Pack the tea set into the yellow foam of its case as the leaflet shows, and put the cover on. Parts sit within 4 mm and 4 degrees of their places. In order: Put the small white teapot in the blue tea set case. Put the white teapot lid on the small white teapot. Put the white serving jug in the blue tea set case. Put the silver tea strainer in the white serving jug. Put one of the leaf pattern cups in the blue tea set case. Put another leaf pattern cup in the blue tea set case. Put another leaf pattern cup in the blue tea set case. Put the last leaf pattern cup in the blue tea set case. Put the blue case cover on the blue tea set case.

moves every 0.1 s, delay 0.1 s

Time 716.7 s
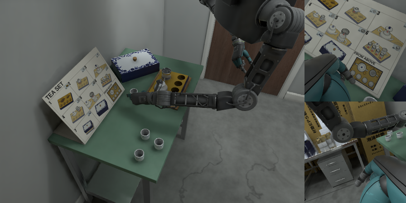C546 R630701505555560442428500431039t515510624i515584626m506544574r490540566e585655631 L477727481477556580596499528043t515493625i515414625m506456575r490460566e598683430

L493515522t500496500i500505500
L494514520
L496511516i500505500
L497508511t500497500i500503500
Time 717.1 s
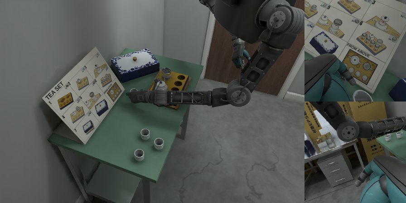C546 R629701505555560442428500431039t515510624i515584626m506544574r490540566e585655631 L475733489477555580596499528038t515490625i515418625m506456575r490460566e594683436

L498506508t499500500i500501500
Lt500495500i500506500m500500498r500500499
Lt500498500i500501500m500500499r500500499
L500500500t500494499i500506499
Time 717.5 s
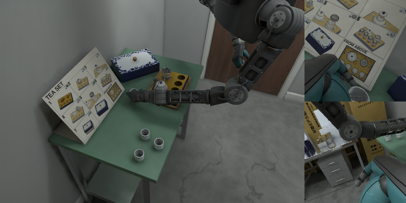C546 R629701505555560442428500431039t515510624i515584626m506544574r490540566e585655631 L474735492477556580596499528033t515487625i515422625m506456574r490460566e592682439

Lt500497500i500505500m500500501r500500501
Lt500489500i500511500r500500501
Lt500489500
Lt500499500i500502500
Lt501493498i501508498m500500498r500500498
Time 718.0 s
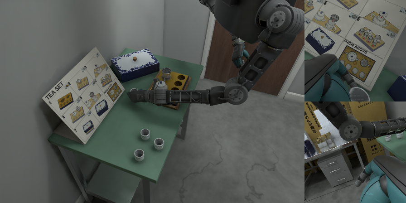C546 R629701505555560442428500431039t515510624i515584626m506544574r490540566e585655631 L474735492477556580596499528024t515481625i515427626m506456574r490460566e592682439

Lt501487497i502515496m500500497r500500497
Lt501483497i502516496m500500497
Lt501481496i502517496m500500497r500500497
Lm500500497r500500497
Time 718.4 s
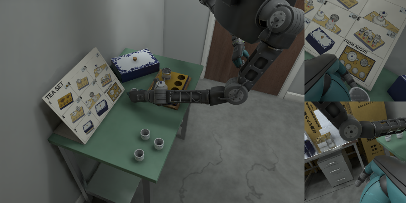C546 R629701505555560442428500431039t515510624i515584626m506544574r490540566e585655631 L474735492477556580596499528024t515481624i515429625m506456571r490460564e592682439

Li502517496m500500497
Lm500500497r500500497
L500496500
L502489501m500500497r500499497
